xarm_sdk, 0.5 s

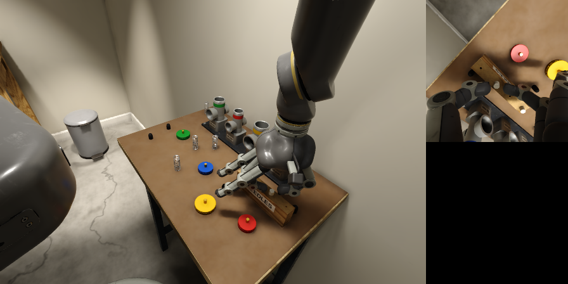R 470 -211 65, 0 0 -100, -47 88 0, 22, tips 0 -24 158, 30 119 162, 0 21 160, -30 122 159. Camera 118 -279 458, 65 45 -61, 58 -81 3
arm.set_servo_cartesian([470.5, -211.2, 65.3, -180.0, -0.1, -152.1])
arm.set_gripper_position(122)
arm.move_thumb(0.0, -23.8, 158.1)
arm.move_index(30.3, 118.8, 162.1)
arm.move_middle(0.0, 21.3, 160.2)
arm.move_ring(-30.3, 122.2, 159.3)

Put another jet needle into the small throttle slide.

arm.set_servo_cartesian([470.1, -211.0, 65.9, -179.9, 0.0, -152.1])
arm.set_gripper_position(63)
arm.move_thumb(0.0, -18.8, 158.2)
arm.move_index(30.3, 124.4, 156.5)
arm.move_middle(0.0, 16.3, 160.2)
arm.move_ring(-30.3, 124.2, 157.3)
